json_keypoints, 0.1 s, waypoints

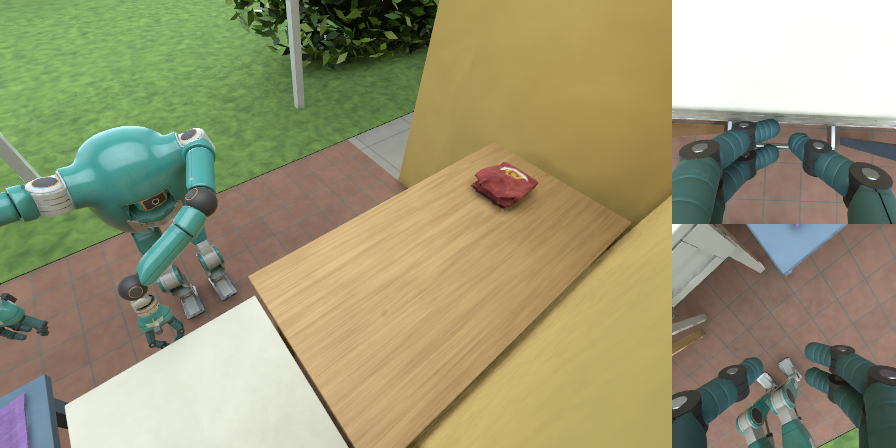R 454 -389 911, 0 0 -100, -56 -83 -1, 33, tips 0 -26 146, 12 25 146, -12 25 147. L 613 -124 757, 41 0 -91, 0 -100 0, 7, tips 0 12 145, 12 -12 147, -12 -11 146. Base. Camera 1186 64 1763, -51 39 -76, 59 81 2
{"right": {"points": [453.5, -389.7, 1031.3, 469.1, -367.1, 911.5, 439.1, -411.1, 911.1], "thumb": [0.0, -25.8, 145.7], "index": [11.5, 24.6, 146.4], "middle": [-11.5, 24.5, 146.6]}, "left": {"points": [564.1, -124.1, 866.8, 612.8, -137.7, 757.2, 612.9, -111.2, 757.1], "thumb": [0.0, 12.2, 145.4], "index": [11.5, -11.6, 146.5], "middle": [-11.5, -11.2, 146.4]}, "base": [0.0, 0.0, 0.000]}

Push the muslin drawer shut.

{"right": {"points": [454.6, -390.6, 1031.3, 470.4, -368.0, 911.4, 439.6, -412.2, 911.1], "thumb": [0.0, -26.4, 146.1], "index": [11.5, 25.3, 146.4], "middle": [-11.5, 24.6, 146.5]}, "left": {"points": [570.9, -123.0, 868.6, 619.9, -137.8, 759.3, 620.0, -111.0, 759.0], "thumb": [0.0, 12.4, 145.5], "index": [11.5, -11.7, 146.8], "middle": [-11.5, -11.6, 146.5]}, "base": [-0.3, 0.1, 0.000]}
